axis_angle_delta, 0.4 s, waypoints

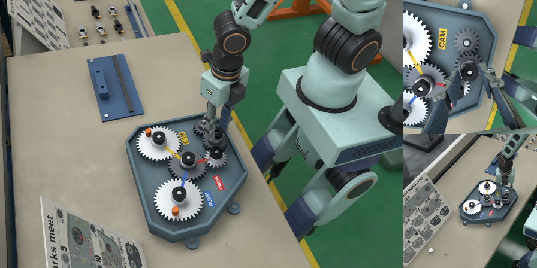R 298 -32 101, 0 -1 -100, -91 -42 0, 38. Base. Camera 605 551 828, -27 -60 -75, -94 34 7

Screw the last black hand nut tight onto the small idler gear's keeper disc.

rotation: 0.27 -0.96 0.06 0.1; gripper: 1.8
